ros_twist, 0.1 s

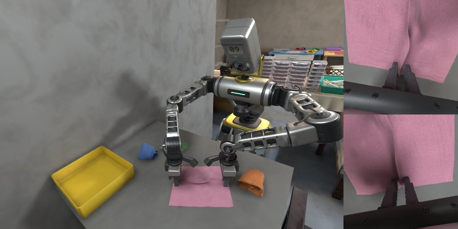R 565 -60 13, 0 0 -100, 81 59 0, 16. L 431 111 13, 0 0 -100, -80 -59 0, 15. Base. Camera 943 330 637, -63 -63 -45, -68 73 -8

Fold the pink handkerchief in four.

right_twist: {linear: {x: 0.000, y: 0.000, z: 0.000}, angular: {x: 0.00, y: 0.00, z: 0.00}}
right_gripper: {position: 0.012}
left_twist: {linear: {x: 0.005, y: -0.001, z: 0.000}, angular: {x: -0.01, y: -0.02, z: 0.00}}
left_gripper: {position: 0.011}
cmd_vel: {linear: {x: 0.000, y: 0.000}, angular: {z: 0.00}}
